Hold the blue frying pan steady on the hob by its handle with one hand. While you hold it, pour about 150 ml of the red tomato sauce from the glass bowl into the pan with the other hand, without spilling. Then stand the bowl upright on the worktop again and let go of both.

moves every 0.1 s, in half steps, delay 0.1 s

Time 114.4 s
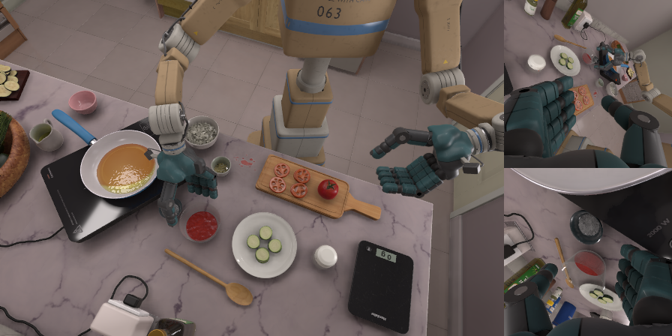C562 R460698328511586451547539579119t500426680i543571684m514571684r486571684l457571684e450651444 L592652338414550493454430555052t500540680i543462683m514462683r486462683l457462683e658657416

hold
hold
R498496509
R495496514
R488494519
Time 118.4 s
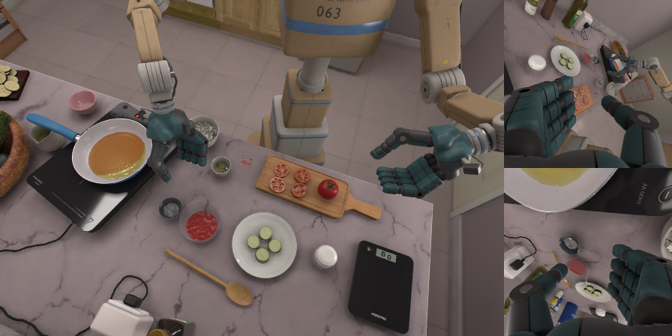C562 R453687354510589455558532575085t500445680i543556683m514556683r486556683l457556683e429623467 L592652337414550493454430555052t500540680i543462683m514462683r486462683l457462683e658657416

R533498525512530491500i500499500m500499500r500499500l500499500
R536506525512532491500
R537506523510532493500 L503498502
R539504525510532493500
R539504525512532491500
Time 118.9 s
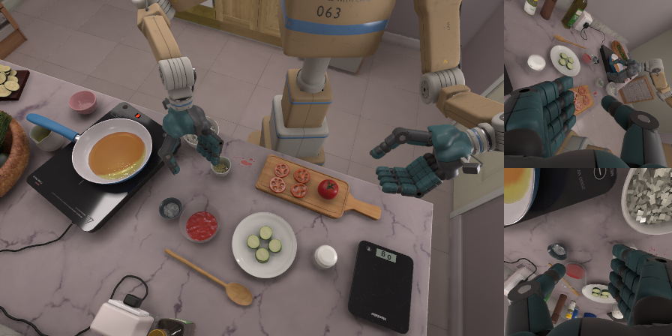C562 R462688360504592462580520556088t500442680i543556683m514556683r486556683l457556683e432630464 L592652338414550493454430555052t500540680i543462683m514462683r486462683l457462683e658657416

R538506526512532491500
R536506525510532493500
R536506525510532493500
R537508523512532491500
R538510519512530491500
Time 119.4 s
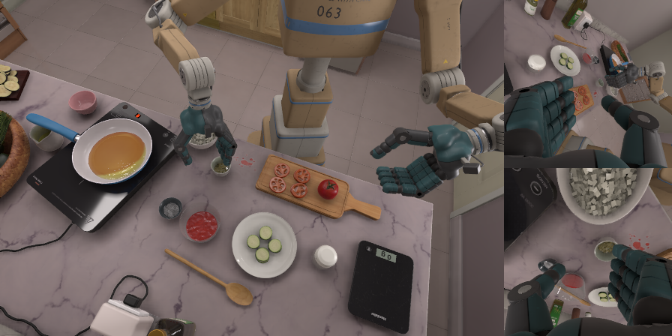C562 R472691366501596471595508530088t500442680i543556683m514556683r486556683l457556683e439643461 L592652338414550493454430555052t500540680i543462683m514462683r486462683l457462683e658657416

R538514513510526493500
R533516510509524494500
R526514505506520495500
R519508504505512496500
R512504504504508498500
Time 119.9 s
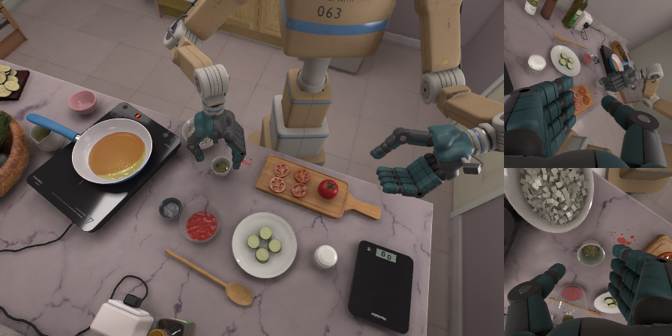C562 R481695369501598478600501508088t500442680i543556683m514556683r486556683l457556683e450657457 L592652338414550493454430555052t500540680i543462683m514462683r486462683l457462683e658657416

R506500502
hold
hold
hold
hold
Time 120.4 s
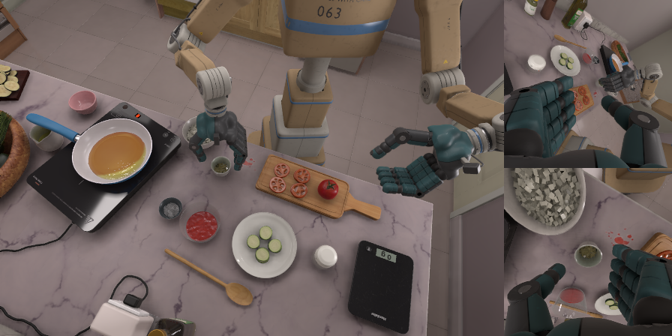C562 R482696369501598480600500505088t500442680i543556683m514556683r486556683l457556683e453659455 L592652338414550493454430555052t500540680i543462683m514462683r486462683l457462683e658657416

R500496503
hold
R500498503
hold
hold
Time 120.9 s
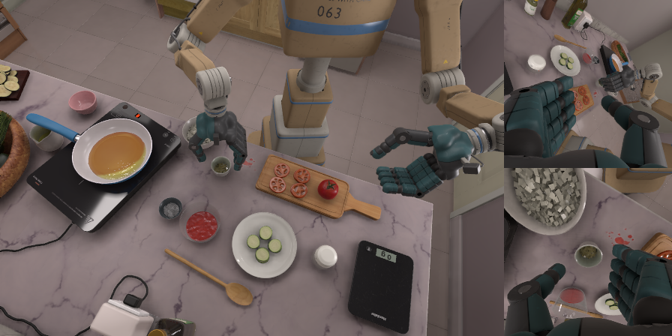C562 R482696369501598480600500505088t500442680i543556683m514556683r486556683l457556683e453659455 L592652338414550493454430555052t500540680i543462683m514462683r486462683l457462683e658657416

hold
R502504504t500505500i500495500m500495500r500495500l500495500
R502516504t500506500i500497500m500497500r500497500l500497500
R501530506t500502500i500498500m500498500r500498500l500498500
R501540506t500504500i500498500m500498500r500498500l500498500
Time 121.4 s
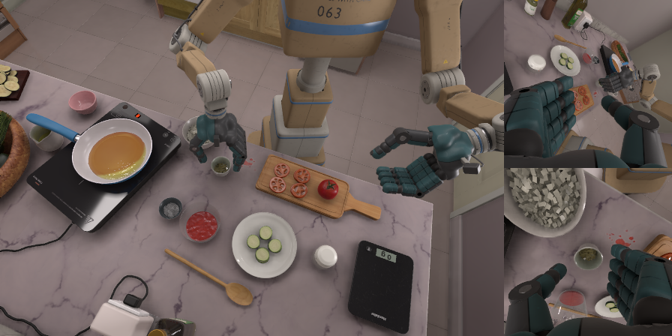C562 R482699369501598480600500505082t500445680i543553683m514553683r486553683l457553683e454660456 L592652338414550493454430555052t500540680i543462683m514462683r486462683l457462683e658657416

R502540504t500512499i500494500m500494500r500494500l500494500
R502534504t500502500i500499500m500499500r500499500l500499500
R502524504t500499500i500499500m500499500r500499500l500499500
R502518504
R500508503
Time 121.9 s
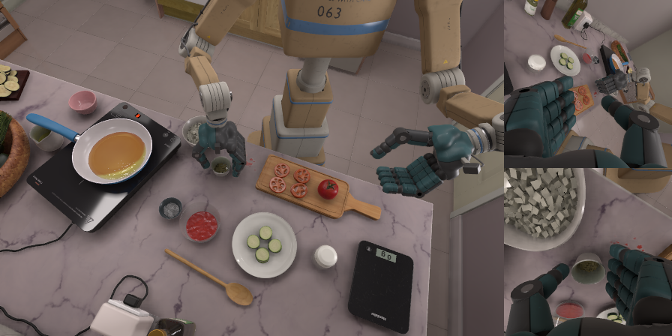C562 R482709370501598480600500505075t500450680i543550683m514550683r486550683l457550683e460666460 L592652338414550493454430555052t500540680i543462683m514462683r486462683l457462683e658657416

hold
R502496501t500499500
hold
hold
hold
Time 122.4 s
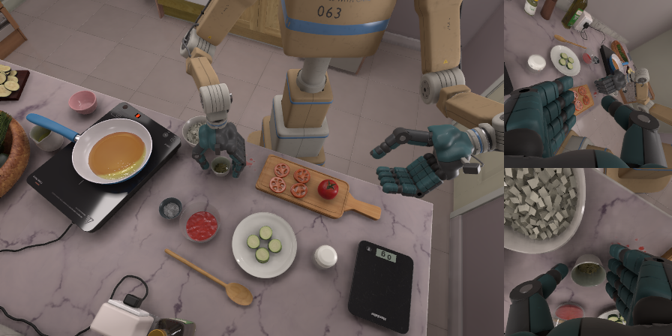C562 R482710369501598480600500505078t500447680i543550683m514550683r486550683l457550683e461667461 L592652338414550493454430555052t500540680i543462683m514462683r486462683l457462683e658657416

Rt500506500i500494500m500494500r500494500l500494500
Rt500511500i500489500m500489500r500489500l500489500
Rt500512500i500488500m500488500r500488500l500488500
Rt500503500i500499500m500499500r500499500l500499500
Rt500506500i500499500m500499500r500499500l500499500
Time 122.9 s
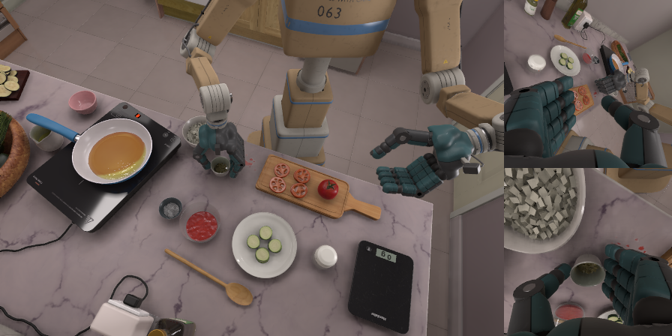C562 R482710369501598480600500505063t500454680i543542683m514542683r486542683l457542683e461667461 L592652338414550493454430555052t500540680i543462683m514462683r486462683l457462683e658657416

Rt500507499i500499500m500499500r500499500l500499500
Rr500497500
Rt500507499i500496500m500496500r500495500l500496500
Rr500495499
Rt500507499
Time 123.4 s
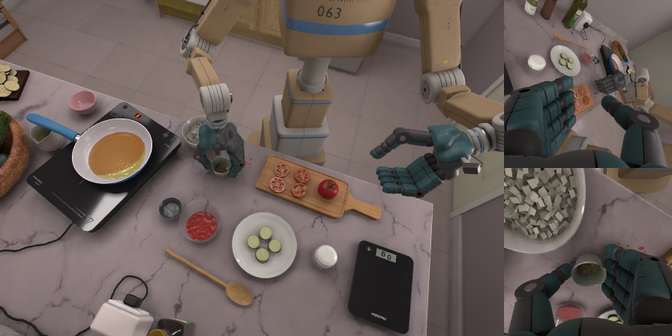C562 R482710369501598480600500505059t500457680i543541684m514541684r486541684l457541684e461667461 L592652338414550493455430555052t500540680i543462683m514462683r486462683l457462683e658657416

hold
hold
hold
hold
R496490502
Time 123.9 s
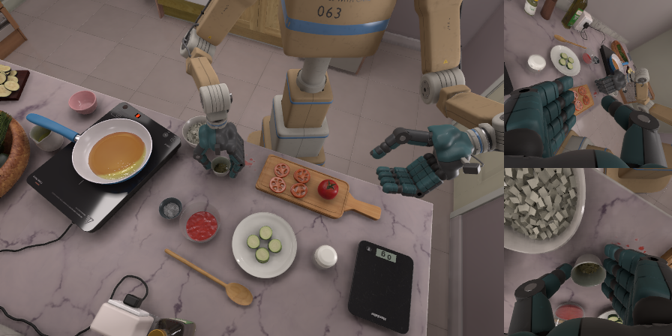C562 R482710369501598480600500505059t500457680i543541684m514541684r486541684l457541684e461667461 L592652338414550493454430555052t500540680i543462683m514462683r486462683l457462683e658657416

R490486500
R480484497
R471486495
R458490493
R447494490
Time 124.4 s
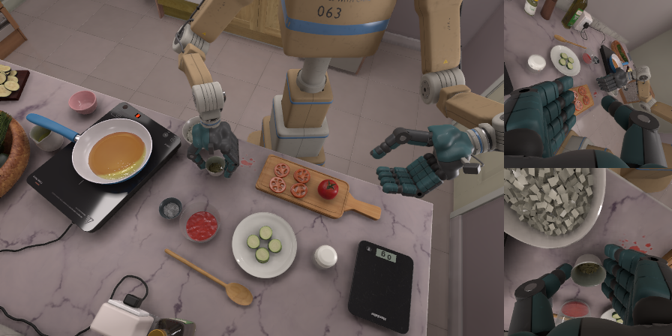C562 R476708368501598480600500505059t500457680i543541684m514541684r486541684l457541684e455662460 L592652338414550493455430555052t500540680i543462683m514462683r486462683l457462683e658657416

R442494491
R443496492
R450498493
R458498493
R471500495
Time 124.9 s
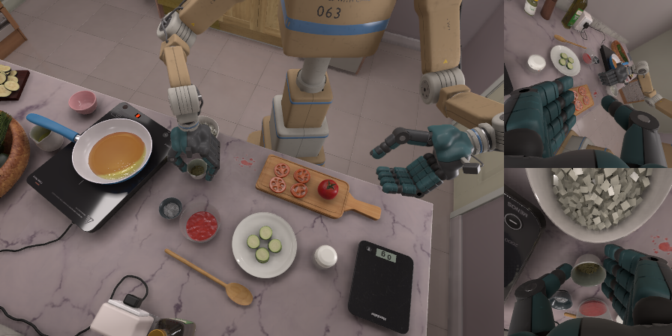C562 R461708365501598480600500505059t500457680i543541684m514541684r486541684l457541684e446652460 L592652338414550493454430555052t500540680i543462683m514462683r486462683l457462683e658657416

R481504498
R489506502
R493504502
hold
hold
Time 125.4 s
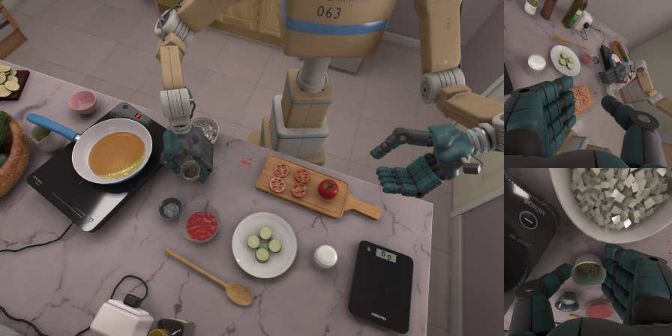C562 R456710364501598480600500505059t500457680i543541684m514541684r486541684l457541684e444650460 L592652338414550493454430555052t500540680i543462683m514462683r486462683l457462683e658657416

R500496503499500502500
hold
Rt500505499r500497499
R502498501t500502500i500499500m500499500r500499500l500499500
Rt500499500i500501500m500501500r500501500l500501500
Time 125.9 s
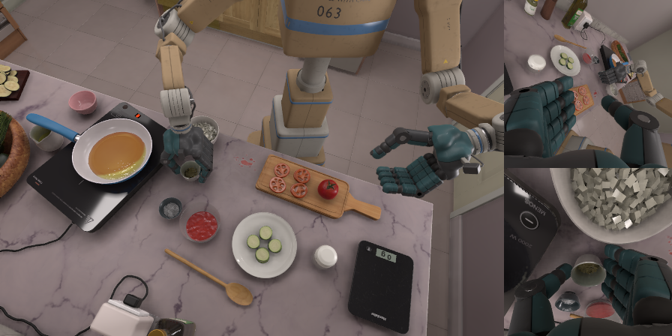C562 R456710364501598479600500505059t500457680i543541684m514541684r486541684l457541684e444650461 L592652338414550493454430555052t500540680i543462683m514462683r486462683l457462683e658657416

Rt500499500i500502500m500502500r500502500l500502500
Rt500498500i500503500m500503500r500503500l500503500
Rt500497500i500503500m500503500r500503500l500503500
Rt500494500i500506500m500506500r500506500l500506500
Rt500491500i500508500m500508500r500508500l500508500
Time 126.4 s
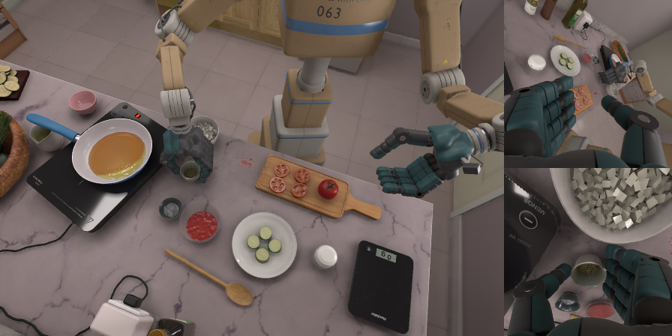C562 R456711364501598479600500505064t500454680i543544684m514544684r486544684l457544684e444651460 L592652338414550493454430555052t500540680i543462683m514462683r486462683l457462683e658657416

L502496504
hold
hold
R502488504t500497500i500502500m500502500r500502500l500502500 Lt500504500i500497500m500497500r500497500l500497500
R503476502t500492500i500507500m500507500r500507500l500507500 Lt500509500i500492500m500492500r500492500l500492500
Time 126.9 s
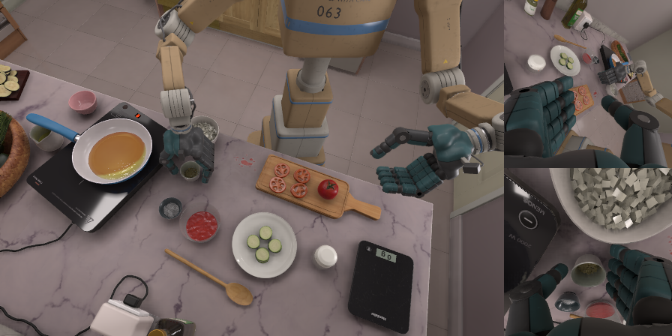C562 R456711364501598479600500505078t500447680i543551684m514551684r486551684l457551684e444651460 L592652338414550493454430555052t500540680i543462683m514462683r486462683l457462683e658657416

R503458502t500487500i500512500m500512500r500512500l500512500 Lt500514500i500486500m500486500r500486500l500486500
R503442502t500482500i500517500m500517500r500517500l500517500 Lt500518500i500483500m500483500r500483500l500483500
R506432502498500499500t500480500i500518500m500518500r500518500l500518500 Lt500520500i500481500m500481500r500481500l500481500
R507426500496500499500t500483500i500515500m500515500r500515500l500515500 Lt500517500i500486500m500486500r500486500l500486500
R514428495486500499500
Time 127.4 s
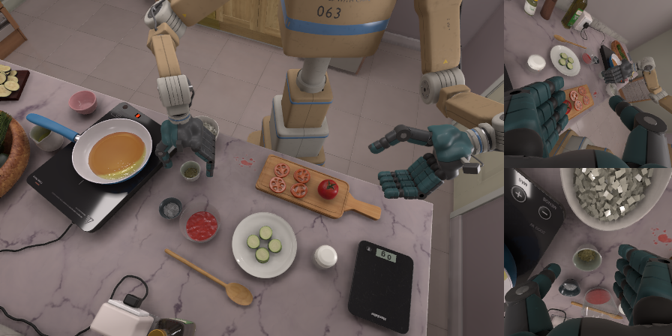C562 R457697364501598478600500505115t500429681i543570684m514570684r486570684l457570684e439642460 L592652338414550493455430555090t500558680i543442684m514442684r486442684l457442684e658657416

R520432490477500497500
R525438487471500498500
R529442485467500497500
R529446485464500498500
R526448485465500496500
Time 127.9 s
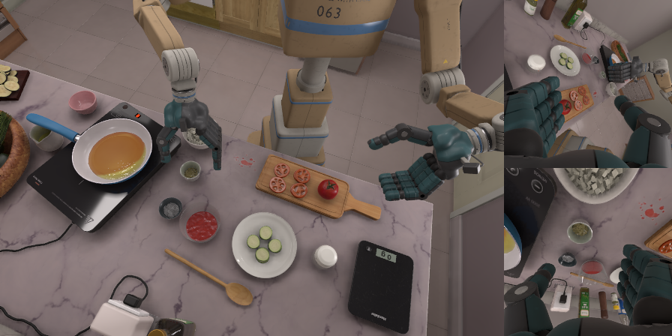C562 R463681359502589455600500505129t500421681i543576684m514576684r486576684l457576684e430624465 L592652338414550493455430555104t500566680i543437683m514437683r486437683l457437683e658657416

R522456487471498498500
R520464490478498499500
R514474495484500498500
R507482498488500499500
R503490502
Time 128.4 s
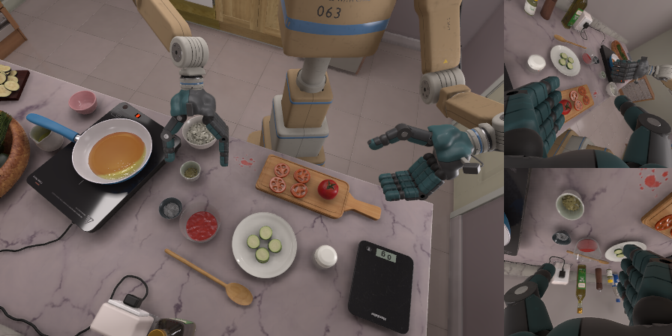C562 R468672355503578437600500505129t500421681i543576684m514576684r486576684l457576684e426610469 L592652338414550493455430555104t500566680i543437683m514437683r486437683l457437683e658657416

hold
hold
hold
hold
hold
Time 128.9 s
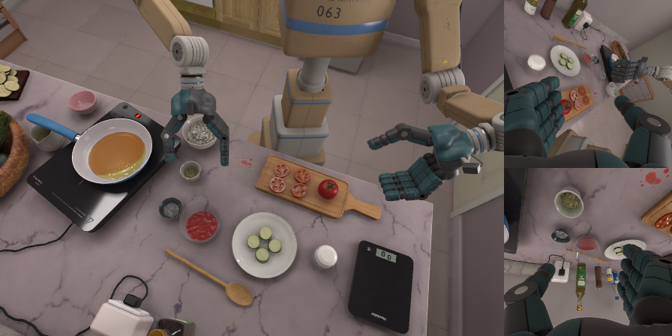C562 R469671355503577436600500505129t500421681i543576684m514576684r486576684l457576684e426609470 L592652338414550493455430555104t500566680i543437683m514437683r486437683l457437683e658657416

R500494507 L504498501
hold
hold
hold
hold
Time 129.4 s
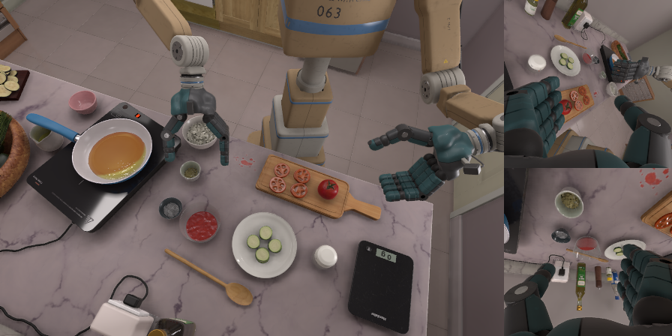C562 R468671355503577436600500505129t500421681i543576684m514576684r486576684l457576684e426608470 L592653337414550493455430555104t500566680i543437683m514437683r486437683l457437683e658657416

hold
hold
hold
hold
hold
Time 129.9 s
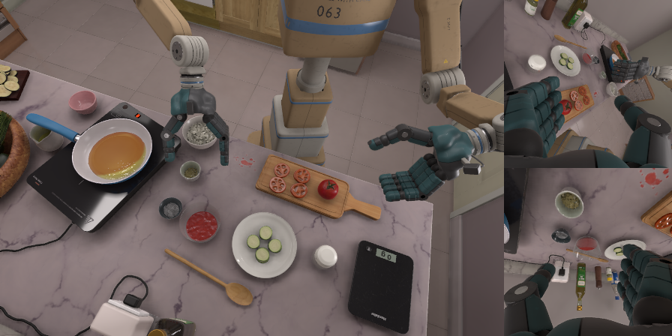C562 R468671355503577436600500505129t500421681i543576684m514576684r486576684l457576684e426608470 L592653337414550493454430555104t500566680i543437683m514437683r486437683l457437683e658657416

hold
hold
hold
hold
hold
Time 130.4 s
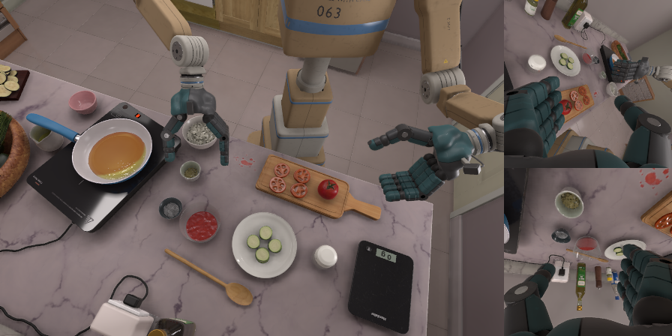C562 R468671355503577436600500505129t500421681i543576684m514576684r486576684l457576684e426608470 L592653337414550493454430555104t500566680i543437683m514437683r486437683l457437683e658657416

hold
hold
hold
hold
hold
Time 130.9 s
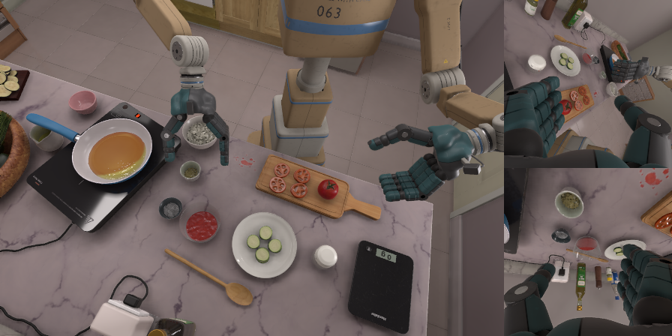C562 R468671355503577436600500505129t500421681i543576684m514576684r486576684l457576684e426608470 L592653337414550493454430555104t500566680i543437683m514437683r486437683l457437683e658657416

done
